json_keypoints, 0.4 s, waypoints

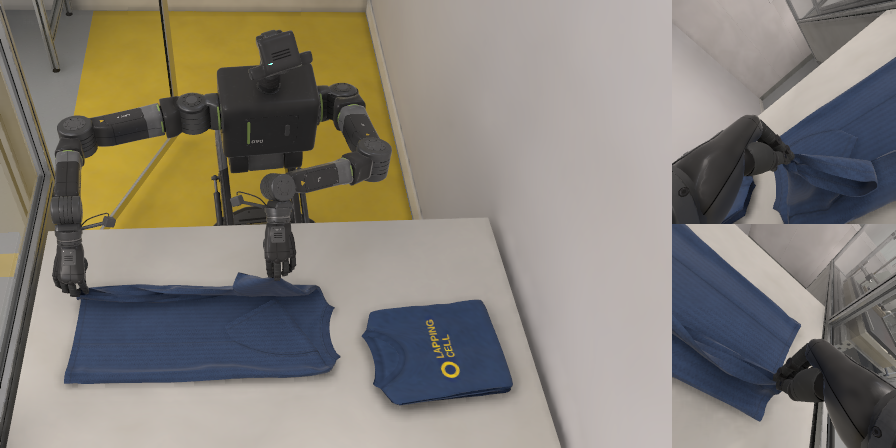R 531 -555 873, -4 0 -100, 99 -11 -4, 0, tips 14 45 124, 23 52 126, 4 53 126, -13 47 121, -27 49 109. L 627 -71 978, 12 -1 -99, -99 11 -12, 0, tips 13 -49 124, 21 -49 125, 4 -54 127, -13 -47 122, -28 -49 110. Base. Camera 1713 -242 2465, -62 19 -76, 20 98 8
{"right": {"points": [535.4, -555.5, 993.3, 521.0, -553.8, 873.8, 540.9, -556.0, 873.1], "thumb": [14.0, 45.4, 124.2], "index": [23.4, 52.0, 126.2], "middle": [3.6, 52.6, 125.6], "ring": [-12.7, 46.7, 121.2], "little": [-27.2, 49.2, 109.3]}, "left": {"points": [613.0, -69.9, 1096.8, 617.1, -70.4, 976.4, 636.8, -72.6, 978.8], "thumb": [12.7, -49.0, 123.8], "index": [21.1, -49.3, 125.3], "middle": [4.5, -54.2, 126.6], "ring": [-12.7, -46.9, 121.7], "little": [-28.0, -49.1, 109.6]}, "base": [0.0, 0.0, 0.000]}

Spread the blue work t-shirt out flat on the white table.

{"right": {"points": [559.5, -557.4, 981.6, 541.0, -556.1, 862.6, 560.8, -558.2, 861.2], "thumb": [19.2, 78.1, 105.9], "index": [18.6, 31.8, 117.0], "middle": [5.0, 42.3, 119.9], "little": [-27.1, 49.2, 109.3]}, "left": {"points": [667.2, -76.6, 1057.4, 676.2, -77.9, 937.3, 695.8, -80.1, 940.4], "thumb": [19.6, -82.5, 106.1], "index": [19.0, -29.7, 116.1], "middle": [4.5, -40.9, 120.3], "ring": [-12.6, -46.4, 121.7], "little": [-27.9, -49.1, 109.6]}}
